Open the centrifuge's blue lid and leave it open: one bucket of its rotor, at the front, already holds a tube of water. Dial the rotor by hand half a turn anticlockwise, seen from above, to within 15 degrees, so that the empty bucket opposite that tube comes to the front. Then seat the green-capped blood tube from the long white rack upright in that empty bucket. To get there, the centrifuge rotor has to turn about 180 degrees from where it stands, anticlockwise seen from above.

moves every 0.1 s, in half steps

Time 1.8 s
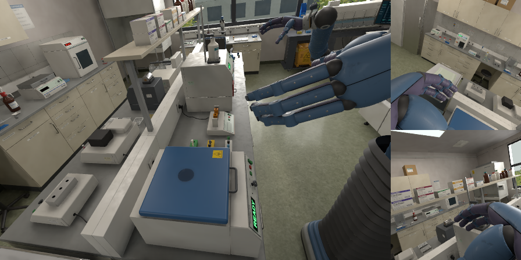C536 R582557506412545487472471592116t515473639i523611642m506611642r489611637e694614572 L527534320463549579586487549116t515527639i523389642m506389642r489389637e613612245

R504496499 L504496499
L503508506496500503500t500497501i500504500m500504500r500504500
L504522512493500505500t500494502i500507500m500507500r500507500
R502498500 L503542522487500510500t500491502i500510500m500510500r500510500
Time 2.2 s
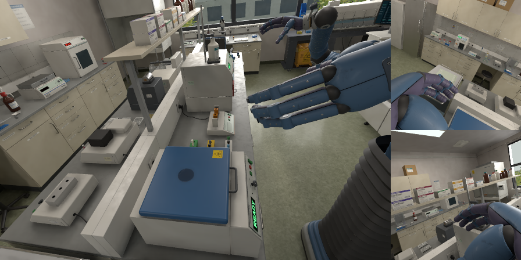C536 R582557506412545487472471592116t515473639i523611642m506611642r489611637e694614572 L527538322462551577587491549112t515522640i523395642m506395642r490394637e614613245

L504556528484502515500t500490501i500510500m500510500r500510500
L504570536478502518500t500492503i500510500m500511500r500510500
L504578540475502520500t500491501i500510500m500510500r500510500
L504584542473502520500t500489500i500511500m500510500r500511500e519542477
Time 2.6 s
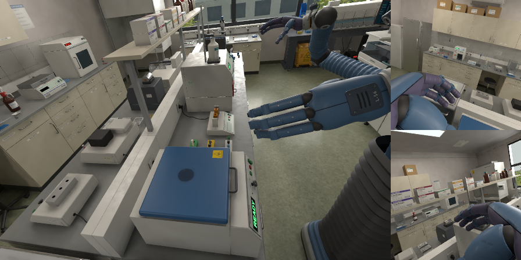C536 R582557506412545487472471591116t515473639i523611642m506611642r489611637e694614572 L527552329456556570587508548090t515512643i523407642m506407642r490406637e616622241

L504588542473500520500t500495498i500511500m500510500r500511500e521538477
L507586543473500520500t500497499i500510500m500511500r500511500
L505586544473502520500t500495500i500510500m500511500r500510500
L504586542473502520500i500510500m500511500r500510500
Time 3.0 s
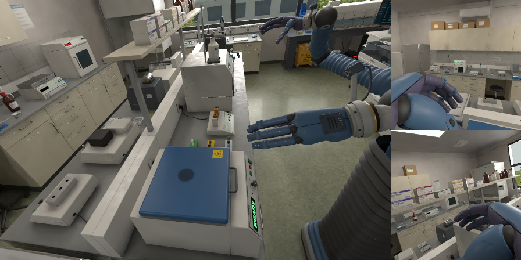C536 R582557506412545487472471592116t515473639i523611642m506611642r489611637e694614572 L527575338446562556584534543067t515504643i523422642m506423642r490422637e620630236

L504586542473502520500t500492499i500511500m500511500r500510500
L504586542473502522500t500494501i500511500m500510500r500511500e509534495
L504584542473502522500t499493501i500511500m500510500r500511500e509534493
L506584542473502520500t499491501i500510500m500510500r500511500
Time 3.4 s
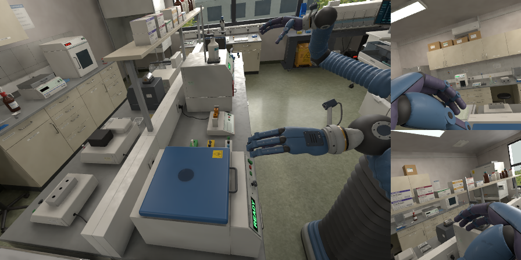C536 R582557506412545487472471592116t515473639i523611642m506611642r489611637e694614572 L527594347436563544577555533043t515494644i523437642m506436642r490436638e622637234

L504586542473502520500t500489501i500505500m500505500r500505500
L502584542473502522500t500489501i500505500m500505500r500504500
L504588542471502521500t500489500e499540508
L504590542471500521500t500489500i500502500e498542510
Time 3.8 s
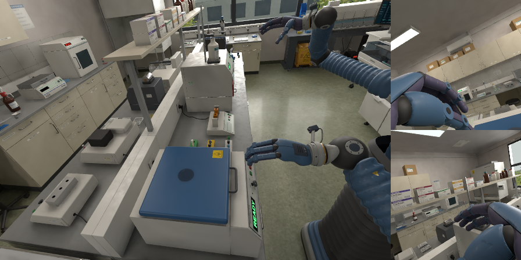C536 R582557506412545487472471592116t515473639i523611642m506611642r489611637e694614572 L527613355426560531567572518022t515480644i523443642m506443642r490442638e622646236

L504590542473500522500t500495500i499504499m500502499e496544515
L504590542475502522500t501480500i498511496m500506498e497548517
L504590542475502520500t500498500i500499500m500499500e495550519
L502584538474502518500m500498501e493548523
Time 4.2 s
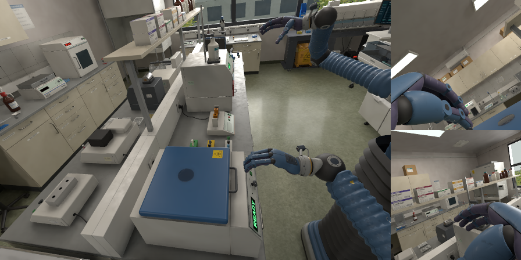C536 R582557506412545487472471592116t515473639i523611642m506611642r489611637e694614572 L527630363418554522556583504004t515467645i522450640m506446641r490442638e622655239

L501572534478502516500e495542519
L504554526484500513500t500502500e496532515
L505540517489500510500e496526515
L503522508495500505500e499516508
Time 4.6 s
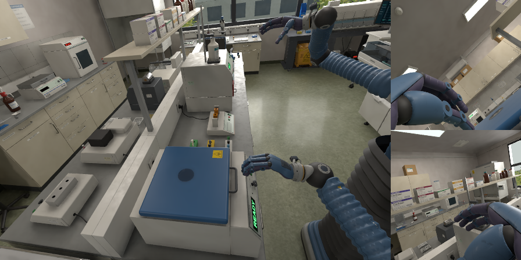C536 R582557506412545487472471592116t515473639i523611642m506611642r489611637e694614572 L527644369413547515547588492016t515474645i523443642m506443642r490442638e621662243

L502510502498500502500
hold
hold
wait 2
L502494498
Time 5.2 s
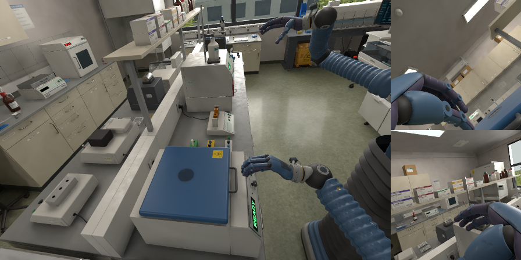C536 R582557506412545487472471592116t515473639i523611642m506611642r489611637e694614572 L527645370413547515546588492016t515474645i523443642m506443642r490442638e621663243

L501492496
L503492495
hold
hold
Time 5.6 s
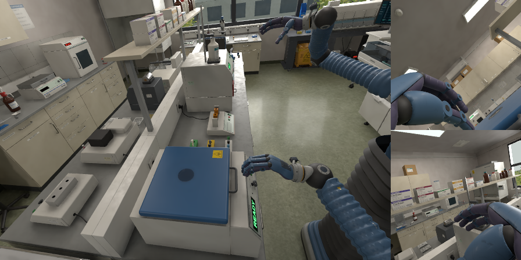C536 R582557506412545487472471592116t515473639i523611642m506611642r489611637e694614572 L527644369413547515546588492016t515474645i523443642m506443642r490442638e621663243

hold
L500508500501500506500
L498522502502500514500
L497538505503500520500
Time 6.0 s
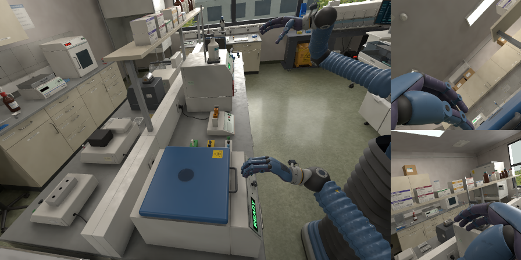C536 R582557506412545487472471592116t515473639i523611642m506611642r489611637e694614572 L526647370410541516540591493016t515474645i523443642m506443642r490442638e622666243

L497546507504500524500e510550513
L497544507504500524500e510548515
L497536507503500522500e508542515
L493526505503500518500
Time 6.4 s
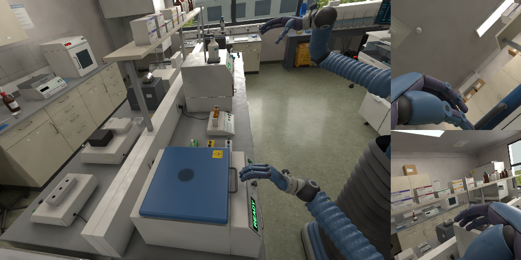C536 R582557506412545487472471592116t515473639i523611642m506611642r489611637e694614572 L525655372405525516525597495016t515474645i523443642m506443642r490442638e624676245

L490522504502500512500
L486514500501500506500
L482504501
L480500501500500502500
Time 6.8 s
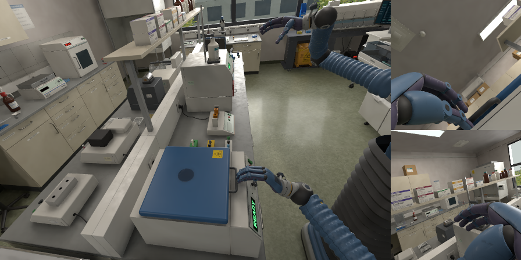C536 R583557506412545487472471592116t515473639i523611642m506611642r489611637e694614572 L522658372404521517521598496013t515471645i523443642m506443642r490442638e624679248

L482498501t500503499
L486488500t500504499
L486478500
L486472498e487486506
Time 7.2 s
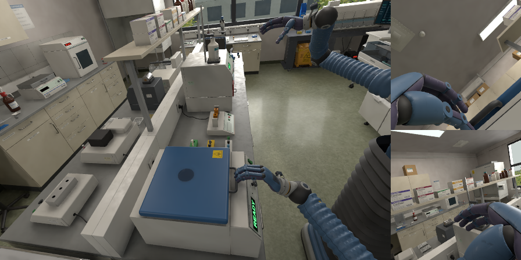C536 R583557506412545487472471592116t515473639i523611642m506611642r489611637e694614572 L520656373404521517521598496021t514480644i523443642m506443642r490442638e623679249

L486464498e486482504
L484452499t500493500e485482506
L482436499t500487500e481478509
L476416500t501480500e474470512
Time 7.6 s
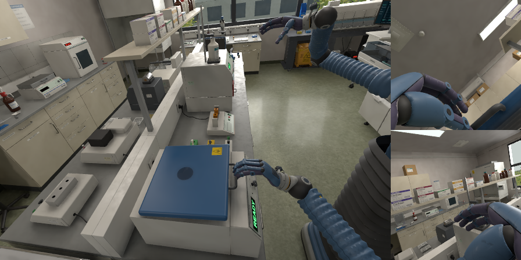C536 R583557506412545487472471592116t515473639i523611642m506611642r489611637e694614572 L518647373404522517522597495028t514486644i523443642m506443642r490442638e621675249

L470406501t501480499e470466517
L462396502500500502500t501480499e467458519
L456392505500500500500t501483499e463452522
L452394505499500496500e460446527
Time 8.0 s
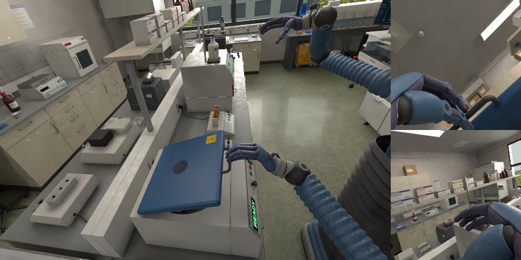C536 R582557506412545487472471592116t515473639i523611642m506611642r489611637e694614572 L511627375404523517523597495013t514471644i523443642m506443642r490442638e615666252

L448394506499500492500e458444531
L444394505498500488500e459436533
L440400507498500486500t501494499e457430537
L434404508500500486500t501495499e458430541
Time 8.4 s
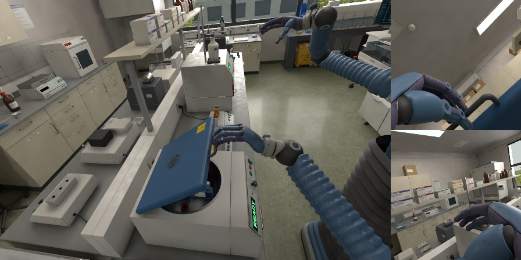C536 R582557506412545487472471592116t515473639i523611642m506611642r489611637e694614572 L501610376406531516531595494011t515469644i523443642m506443642r490442638e607652257

L431408509498500484500t501497500e460430543
L425412510498500484500t501499500e461428549
L421418510498500484500t501499500e462428554
L417426511498500484500t501498500e463428560
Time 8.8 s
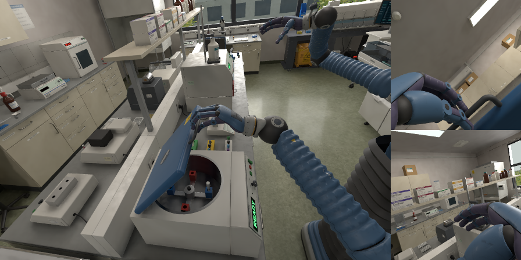C536 R583557506412545487472471592116t515473639i523611642m506611642r489611637e694614572 L484592379411544516543590492013t515471644i523443642m506443642r490442638e599637267

L413432512498500484500t501498500e465430564
L409436512498500484500t501498500e467434572
L405442513498500484500t501498500e468436580
L407448512498500486500e471438585
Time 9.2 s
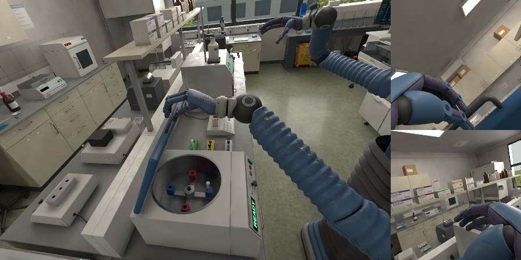C536 R582557507412545487472471592116t515473639i523611642m506611642r489611637e694614572 L465580383418555515554584490016t515474644i523443642m506443642r490442638e592622281

L411458512498500488500e475440585
L425468510498498490500
L438472508498498490500t500496500
L448480506499500492500
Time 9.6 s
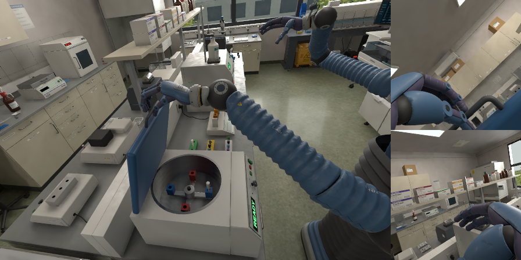C536 R582557507412545487472471592116t515473639i523611642m506611642r489611637e694613572 L450575385422562513561579489017t515475644i523443642m506443642r490442638e588611296

L452482503499500494500
L460484502499500496500
L468488503
L484492499502500498500t500494500
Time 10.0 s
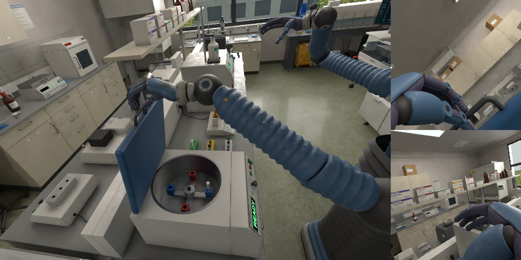C536 R582557507412545487472471592116t515473639i523611642m506611642r489611637e694613572 L442574387424564513563577488018t515476644i523443642m506443642r490442638e587606306

L495494497
hold
Lt500492499
L501492496
L511482494
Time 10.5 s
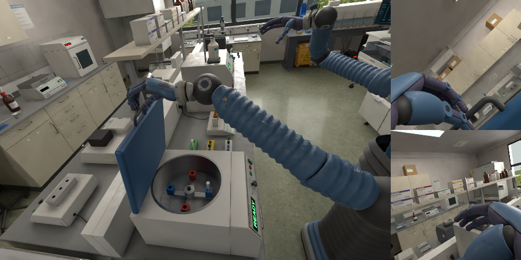C536 R583557506412545487472471592116t515473639i523611642m506611642r489611637e694613572 L442574387425565513564576489018t515476644i523443642m506443642r490442638e587606307

L527470490t500495500i500498500m500497500r500498500e502486490
L548468480498506498500t500499500i500494500m500494500r500494500e508484462
L564482466497512492500t500507500i500491500m500491500r500491500
L560520454496520484500t500514500i500490500m500490500r500490500
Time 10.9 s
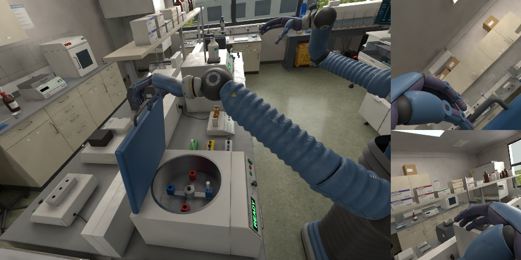C536 R582557507412545487472471592116t515473639i523611642m506611642r489611637e694614572 L450570383427567515565575485022t515474644i523437642m506437642r490436638e589604297

L549554448493526479500t500516500i500490500m500489500r500490500
L538580447492530475500t500515499i500489500m500489500r500490500
L533588454492530475500m500493500r500493500
L528592461490530477500e513536455
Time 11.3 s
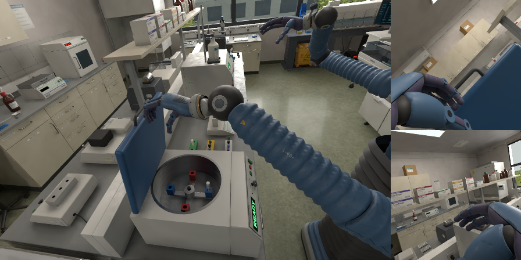C536 R582557506412545487472471591116t515473639i523611642m506611642r489611637e694614572 L459586374442578524571562467054t515492644i523424642m506424642r490423638e593610282

L524596470491528479500e509538468
L515596477491526481500e500540488
L507600483489524483500t500501500e498542498
L502602486490522485500
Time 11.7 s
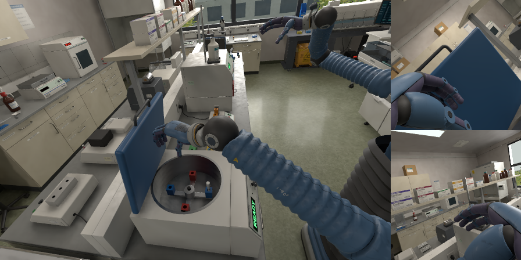C536 R582557506412545487472471592116t515473639i523611642m506611642r489611637e694614572 L463605369457586527571551451055t515493644i523423642m506423642r490422638e594618276

R502498498 L500606488490520485500
L500602490490520485500
L502600490490522485500
L500592490490520487500e490532526
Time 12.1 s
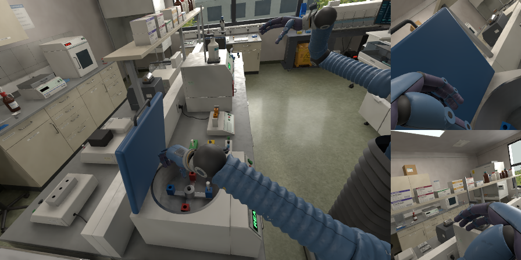C536 R582557507412545487472471592116t515473639i523611642m506611642r489611637e694614572 L464631367472593525566537435056t515494644i523423642m506423642r490422638e593628278

L501578492492516489500
L503556493495512493500
L503540495495508495500
L501518496
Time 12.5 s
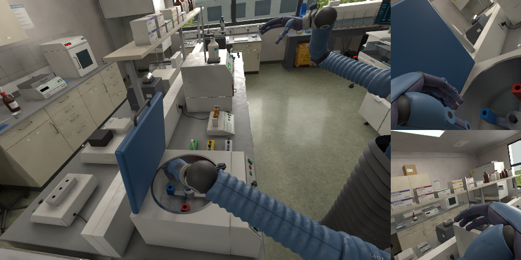C536 R582557507412545487472471592116t515473639i523611642m506611642r489611637e694614572 L464646366480595523561530427056t515494644i523423642m506423642r490422638e592633281

hold
hold
hold
L490510500502500502500
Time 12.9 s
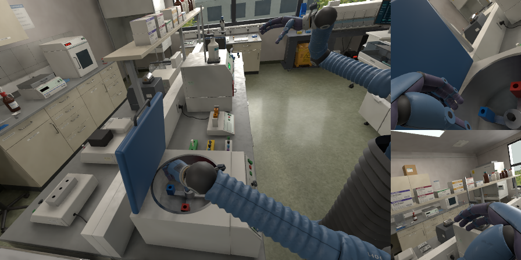C536 R582557507412545487472471592116t515473639i523611642m506611642r489611637e694614572 L464647366480595522561530427056t515494644i523423642m506423642r490422638e592633281

L474526504505500503500
L457546511509498505500
L448556514509498507500
L450564514509498509500
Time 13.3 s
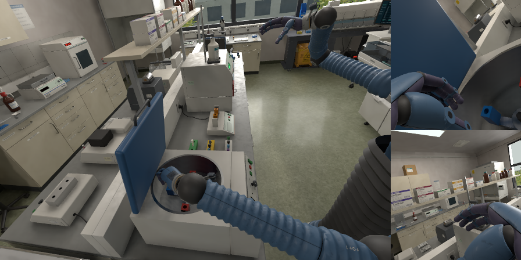C536 R582557507412545487472471592116t515473639i523611642m506611642r489611637e694614572 L453657369477593528560536429056t515494644i523423642m506423642r490422638e590638290

L459564508507498509500e488534554
L476562502505498505500e494530539
L493558497503496504500e497532521
L507554493502496502500e506532499
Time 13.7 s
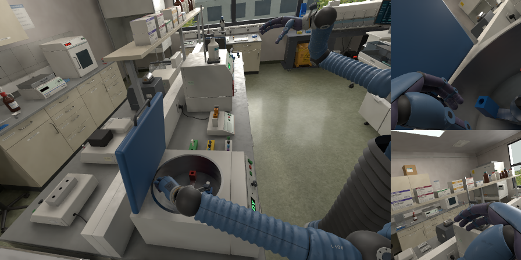C536 R582557507412545487472471592116t515473639i523611642m506611642r489611637e694614572 L448670370474591530560540431056t515494644i523423642m506423642r490422638e589645295

L518546485500494500500e511530480
L533526479500488500500
L547504477500484502500
L563496478500480500500
